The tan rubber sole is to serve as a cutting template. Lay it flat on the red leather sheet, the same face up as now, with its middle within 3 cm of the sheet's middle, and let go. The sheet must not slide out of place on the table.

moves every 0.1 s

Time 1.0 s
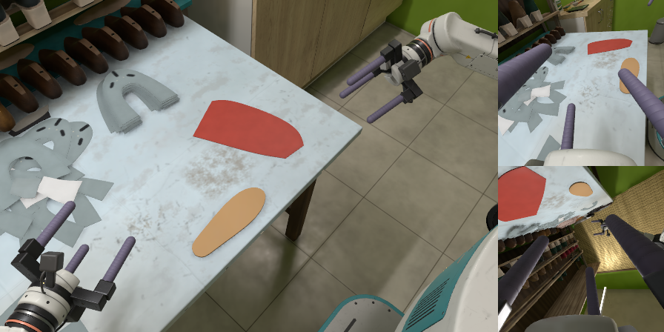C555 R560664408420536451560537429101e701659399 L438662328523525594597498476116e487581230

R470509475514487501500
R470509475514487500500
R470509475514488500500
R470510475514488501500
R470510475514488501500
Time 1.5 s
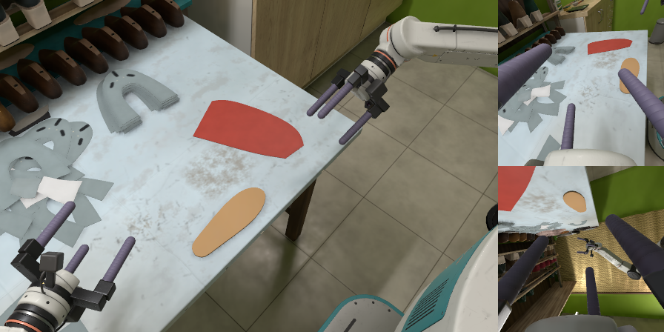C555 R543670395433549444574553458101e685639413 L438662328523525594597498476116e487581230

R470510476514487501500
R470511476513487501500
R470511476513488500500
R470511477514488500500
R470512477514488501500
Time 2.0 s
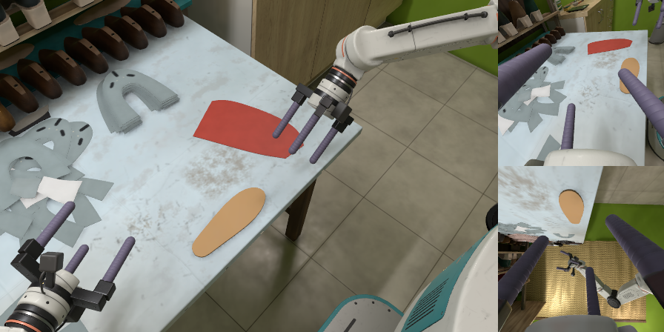C555 R527677382448564443580559493101e660620422 L438662328523525594597498476116e488581230

R470513477514488501500
R471513477514488501500
R471514478514488501500
R471514478514487501500
R471515478513487501500e446487492
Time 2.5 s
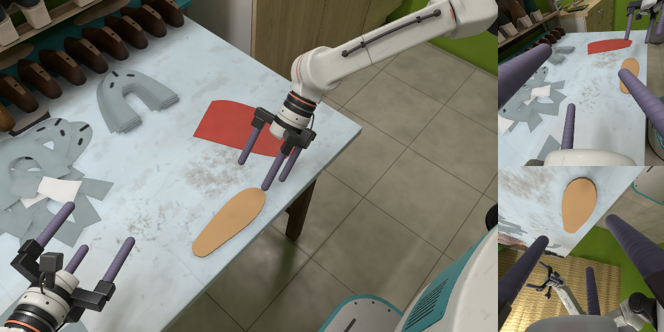C555 R510686369460577450577558529101e630608421 L438662328523525594597498476116e488581230

R472516479513488501500e448491490
R473517480514488501500e450492487
R475517481514488501500
R479517484514488501500
R484514488512489501500
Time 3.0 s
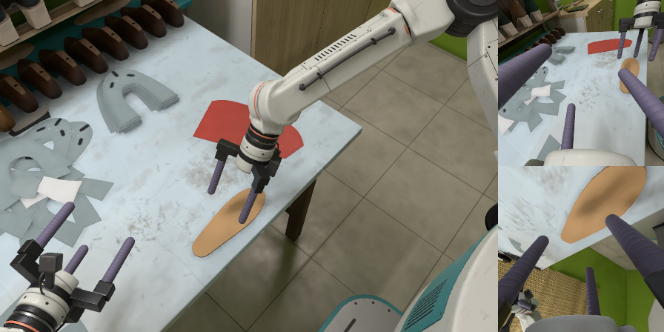C555 R496696359470588463565547559101e604602413 L438662328523525594597498476116e488581230

R490510492510491501500
R495506496506495501500
R498502498503498501500
hold
hold
hold
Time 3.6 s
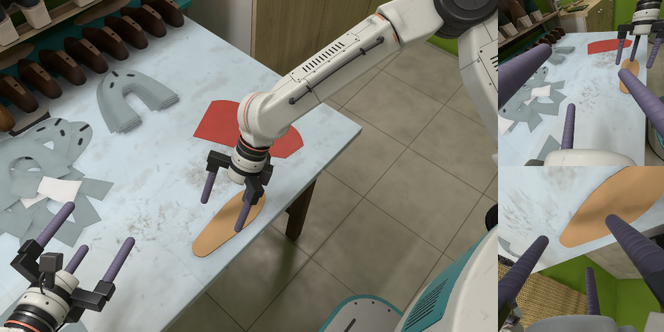C555 R494698357472591469561542567101e596600408 L438662328523525594597498476116e488581230

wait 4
R502498500
R503498500
hold
hold
R500501499
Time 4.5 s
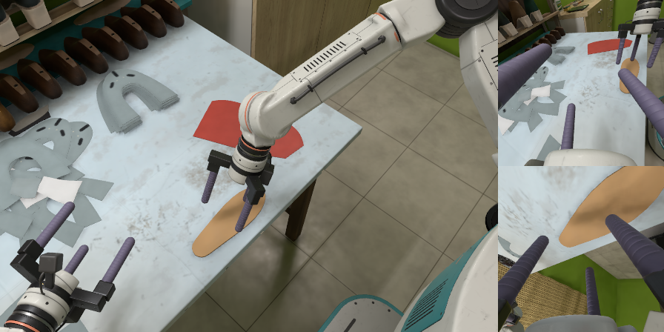C555 R494698357472591469561542567101e597600408 L438662328523525594597498476116e488581230

R494511493
R489521488
R492521491e482514498
R497516496
R500510499
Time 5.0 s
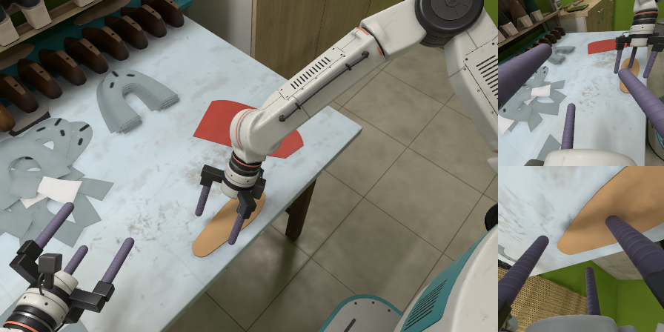C555 R490707353472591469561542567101e589604407 L437662328523525594597498476116e488581230

R502505500500500501460
R503503501500500501460
R503503503500500500460
R502502502500500500470
R502502502
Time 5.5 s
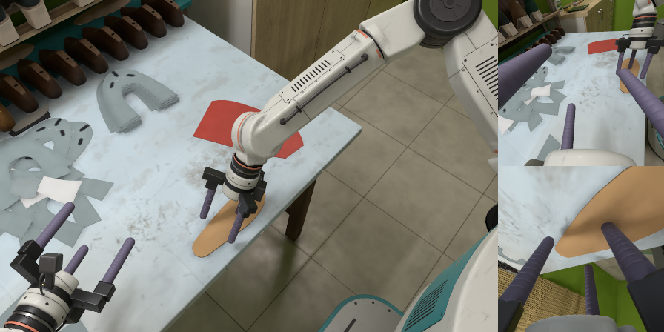C555 R491709354472590468560543567084e589605407 L438662328523525594597498476116e488581230

hold
hold
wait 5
R502495502
R502486503500501500500
R502475507500507500500
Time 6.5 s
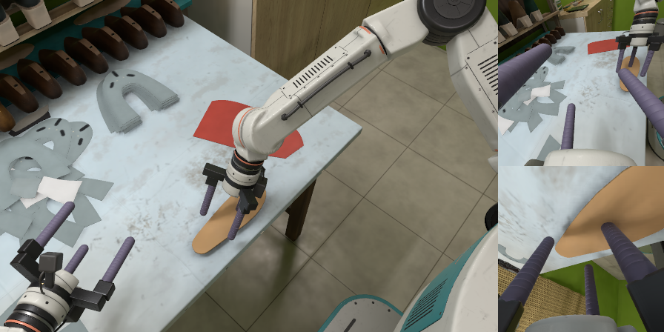C555 R491705355471590469562543566084e591604407 L438662328523525594597498476116e488581230

R503472512500512500500
R502481509500508500500
R501493503500503500500
hold
hold
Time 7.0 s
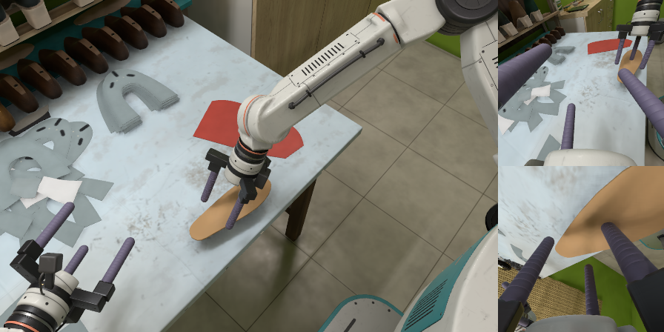C555 R491699358468591472568542559084e595597405 L438662328523525594597498476116e488581229

hold
hold
hold
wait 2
R502495512500506500500e506500503
R504492525500511500500
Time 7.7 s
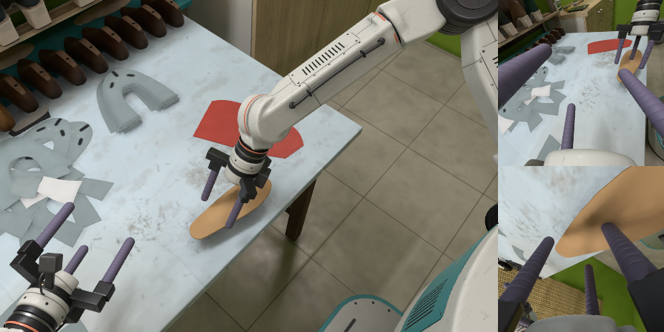C555 R491698360467591473571542557084e596596405 L438662328523525594597498476116e488581229

R506491535500513500500
R506491541500513500500
R507493545500513500500
R507495547500514500500e516499506
R507497548501514500500e514501507
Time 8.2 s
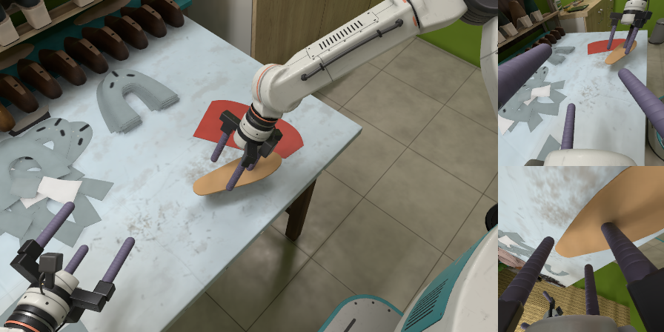C555 R494695382461590482582543537084e606593408 L438662328523525594597498476116e488581229

R507498548501513500500
R508501548500513500500
R508503548500514500500
R508506548501514500500
R507509546501513500500e502507505
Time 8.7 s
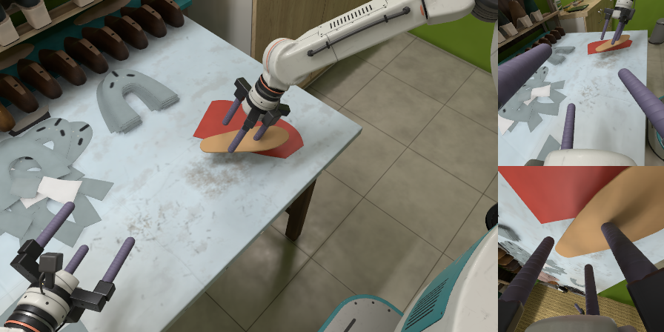C555 R497696409458590492589543515084e612593410 L438662328523525594597498476116e487581229

R507512540501513500500e499508504
R506514534501513500500
R504513524501512500500
R503511515500511500500
R503511507
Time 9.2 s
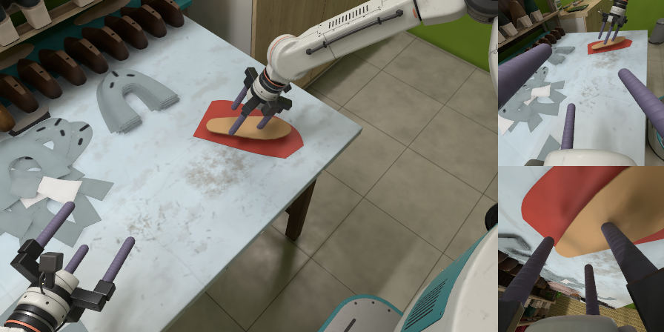C555 R499704426458591502590542494084e610595410 L438662328523525594597498476116e488581229

R502510502501502500500
R501507500
R501503499
R501501499
hold
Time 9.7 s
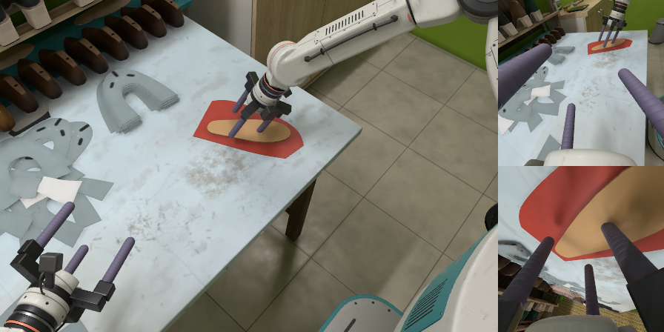C555 R499708426458591504590542492084e608595410 L438662328523525594597498476116e488581229

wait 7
R501499500500500500510
R501499500500500500507
hold
hold
R502497500
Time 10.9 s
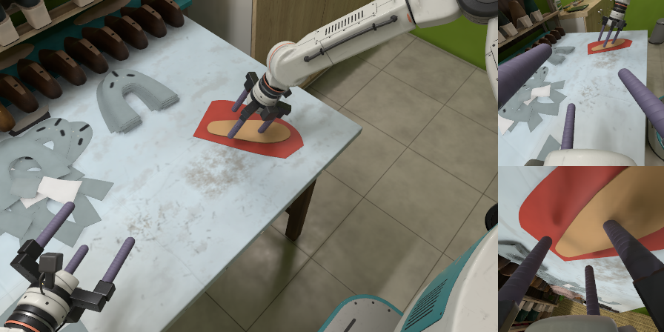C555 R499708426458591504590542492091e607595410 L438662328523525594597498476116e488581229

R502492500
R504483499500500500525
R509471499e517492500
R516460499
R523456498
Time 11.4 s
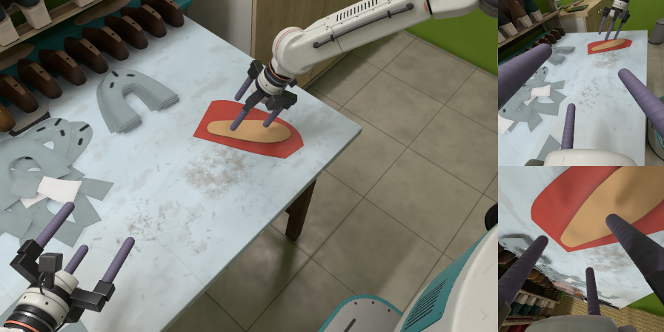C555 R503695426458591504590543492114e615590408 L438662328523525594597498476116e488581229

R526459497
R523470497 L501499500
R517481498e519498501
R508492500e509502503
R503498500e501502502
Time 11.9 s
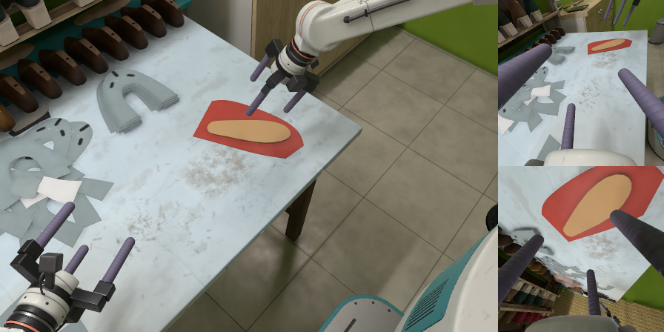C555 R513681425458590504590543492116e629585406 L438662328523525594597498476116e487581230

Re498501501
hold
hold
R501499500
hold
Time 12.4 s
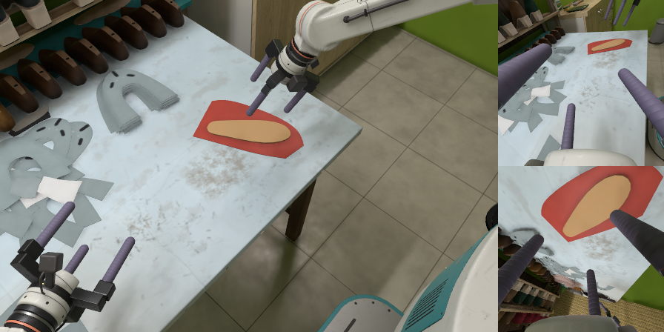C555 R513682425458591504590542492116e629584406 L438662328523525594597498476116e487581230

hold
hold
hold
hold
hold
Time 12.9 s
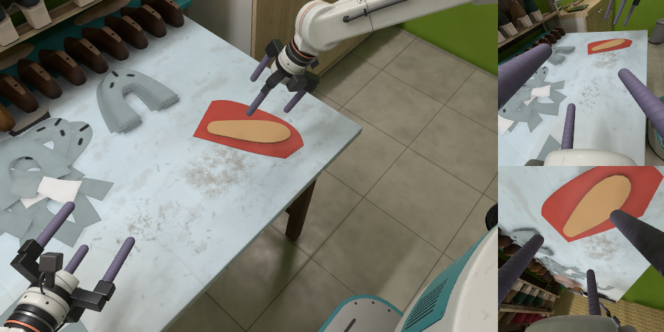C555 R513682425458591504590542492116e629585406 L438662328523525594597498476116e487581230

done
